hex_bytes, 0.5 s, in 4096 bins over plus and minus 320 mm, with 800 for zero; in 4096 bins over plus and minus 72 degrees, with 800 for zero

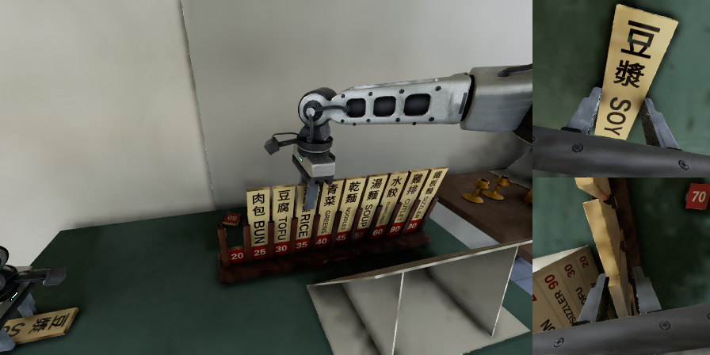R 94 290 386, -1 100 1, -20 -1 98, 30. L -510 481 203, -20 98 -4, 20 0 -98, 49. Base. Camera 497, 0 51 86, 100 0 0

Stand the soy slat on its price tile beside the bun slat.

80280271F800800800BB37E87FE73B80682D7FFAC0800800800
